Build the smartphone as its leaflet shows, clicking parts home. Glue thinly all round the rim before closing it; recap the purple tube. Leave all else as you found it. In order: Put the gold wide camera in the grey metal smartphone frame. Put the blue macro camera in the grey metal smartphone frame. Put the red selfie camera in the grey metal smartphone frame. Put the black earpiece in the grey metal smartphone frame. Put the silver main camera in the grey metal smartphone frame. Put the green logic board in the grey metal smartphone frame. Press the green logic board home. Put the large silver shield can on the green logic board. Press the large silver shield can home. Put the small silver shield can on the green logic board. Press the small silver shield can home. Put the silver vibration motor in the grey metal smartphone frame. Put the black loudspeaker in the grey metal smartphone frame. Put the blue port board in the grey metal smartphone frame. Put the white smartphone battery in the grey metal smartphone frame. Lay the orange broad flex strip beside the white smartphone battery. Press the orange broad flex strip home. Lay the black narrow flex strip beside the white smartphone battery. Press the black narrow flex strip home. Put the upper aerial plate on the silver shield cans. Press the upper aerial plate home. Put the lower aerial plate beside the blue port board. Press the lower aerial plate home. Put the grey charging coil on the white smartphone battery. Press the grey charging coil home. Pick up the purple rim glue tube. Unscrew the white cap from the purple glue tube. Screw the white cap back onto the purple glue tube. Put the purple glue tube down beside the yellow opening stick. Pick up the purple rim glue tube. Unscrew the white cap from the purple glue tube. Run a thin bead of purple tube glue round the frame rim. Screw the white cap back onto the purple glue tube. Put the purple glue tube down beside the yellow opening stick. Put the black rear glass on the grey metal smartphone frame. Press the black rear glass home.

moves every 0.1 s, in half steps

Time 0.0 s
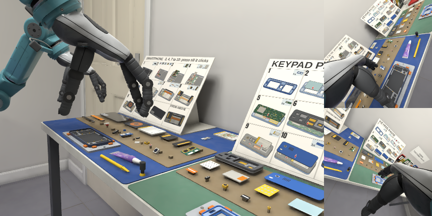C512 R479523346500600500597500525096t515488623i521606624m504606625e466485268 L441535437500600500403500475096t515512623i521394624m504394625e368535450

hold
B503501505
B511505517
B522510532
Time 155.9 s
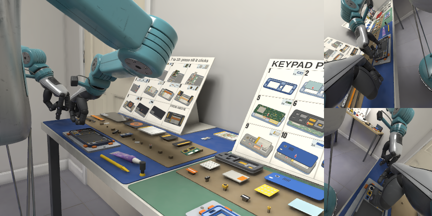C512 R435558447484598492437496578012t518527607i517566608m506543574e494498374 L412556467500600500403500526000t521455580i517452625m506456574e321487489

R572498476505504493500t499492501 L546502495
R587498471507504491500t499496500i499505500e541478445 L550502493
R599500466507504489500t500499499 L544500493
R605500465507504487500t500500499 L532500497
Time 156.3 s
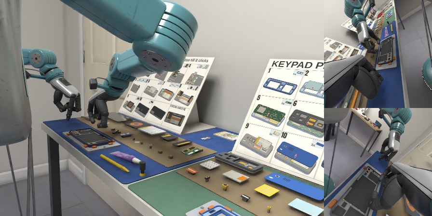C512 R453557442491600497439497579022t517521607i516573608m506543574e502495363 L421556466500600500403500526000t521455580i517452625m506456574e327498487

R605498465505504489500 L516500498
R605498465505506489500
R605498465507506489500
R605498465507504487500 L500500500
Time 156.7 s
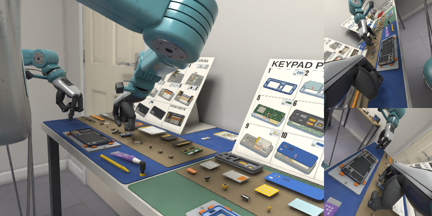C512 R476557435499600503442497581022t517521607i516573608m506543574e507491350 L422556466500600500403500526000t521455580i517452625m506456574e329500486

R607500467507504487500e515478450
R607500467507504489500e511478453
R605500465507506489500
R605498465507506489500
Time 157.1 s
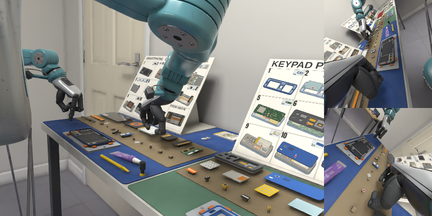C512 R498557428507599508445498583022t517521607i516573608m506543574e510487339 L422556466500600500403500526000t521455580i517452625m506456574e329500486

R605500465505504487500
R605500465505504487500
R599502468507506489500
R585504471507504491500
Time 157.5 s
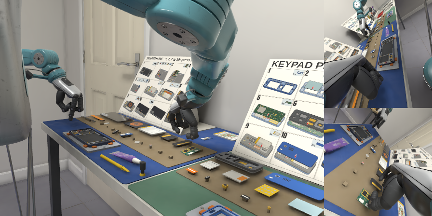C512 R520557421515598512447498585022t517521607i516573608m506543574e509486333 L422556466500600500403500526000t521455580i517452625m506456574e329500486

R556518480503502494500
R525528491
R506522499
R500508500
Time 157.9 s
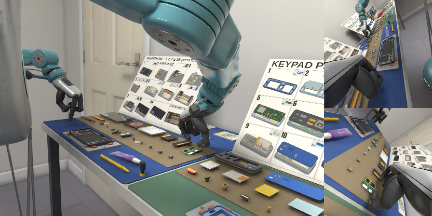C512 R525561420517598513447498585022t517521607i516573608m506543574e508489333 L422556466500600500403500526000t521455580i517452625m506456574e329500486

hold
hold
hold
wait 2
R496512498
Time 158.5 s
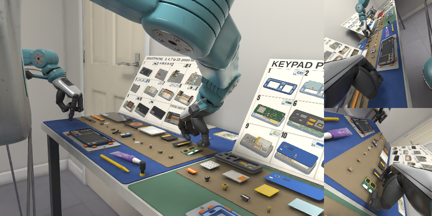C512 R525561419517598513448498585022t517521607i516573608m506543574e508489332 L422556466500600500403500526000t521455580i517452625m506456574e329500486

R491522495502500502500
R491526495
R496522496e498506504
R498514500
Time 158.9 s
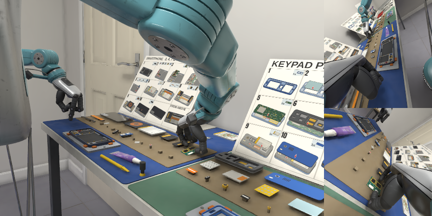C512 R524566419516598514448497585022t517521607i516573608m506543574e507491332 L422556466500600500403500526000t521455580i517452625m506456574e329500486

hold
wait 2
Rt500505500i501495500
hold
Ri501495500
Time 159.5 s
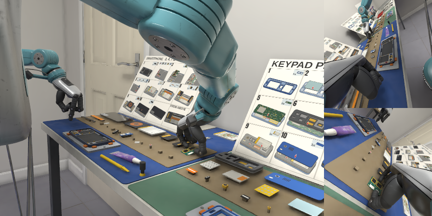C512 R524566419516598514448497585017t517525607i517569608m506543574e508491333 L422556466500600500403500526000t521455580i517452625m506456574e329500486

Ri500495500
Rt500498499i500499499
Rt500499499i500498499m500500498
Rt500501499i500497499m500500497
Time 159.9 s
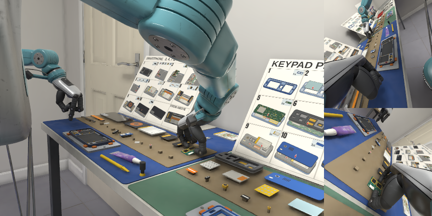C512 R524566419516598514448497585016t517524606i517567607m506543573e508491333 L422556466500600500403500526000t521455580i517452625m506456574e329500486

Rt500502500i500498500m500500497
Rm500500497
Rm500500497
hold
